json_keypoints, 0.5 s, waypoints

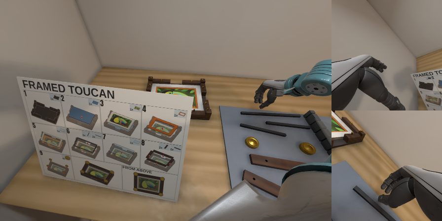R 341 -560 58, -1 -1 -100, 86 -51 -1, 15, tips 15 32 125, 24 62 126, 6 61 125. L 387 190 483, 31 0 -95, -95 0 -31, 96, tips 15 12 123, 21 -106 124, 4 -106 125. Base. Head -28 49. Camera 180 -37 458, 58 -31 -75, -47 -88 0
{"right": {"points": [342.3, -559.3, 178.1, 325.8, -551.6, 58.3, 355.6, -569.0, 58.0], "thumb": [15.3, 32.3, 124.5], "index": [23.8, 62.3, 125.6], "middle": [6.5, 61.5, 125.2]}, "left": {"points": [350.4, 189.7, 597.1, 331.9, 190.4, 465.1, 442.4, 190.0, 500.6], "thumb": [15.2, 12.0, 123.1], "index": [21.2, -105.6, 124.2], "middle": [4.1, -106.2, 125.3]}, "base": [0.0, 0.0, 0.000], "head": [-0.487, 0.855]}

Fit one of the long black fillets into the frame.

{"right": {"points": [294.6, -595.2, 167.9, 277.5, -584.2, 47.8, 312.5, -605.8, 47.9], "thumb": [15.4, 28.4, 124.4], "index": [23.5, 64.2, 125.4], "middle": [6.5, 64.9, 125.2]}, "left": {"points": [350.2, 189.7, 597.1, 331.8, 190.4, 465.1, 442.2, 190.0, 500.7]}, "base": [-0.2, -0.1, 0.000]}
